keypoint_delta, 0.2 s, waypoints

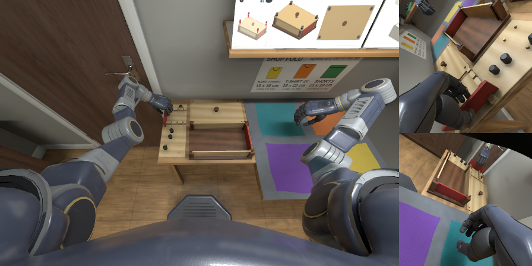R 472 552 367, 1 100 0, -96 0 28, 15, tips 15 32 124, 21 62 125, 3 62 125, -13 62 122, -27 64 109. L -200 663 510, 5 98 17, -99 2 15, 20, tips 15 -29 125, 21 -64 125, 4 -64 125, -12 -65 121, -28 -67 109. Base. Head 0 60. Camera 725, 0 87 50, 100 0 0

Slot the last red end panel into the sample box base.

R500500500t500501500i500500500m500500500r500500500l500500500 L501500499504501500495501501t500495500i500503501m500503501r500504500l500505500 B500500500 E500500
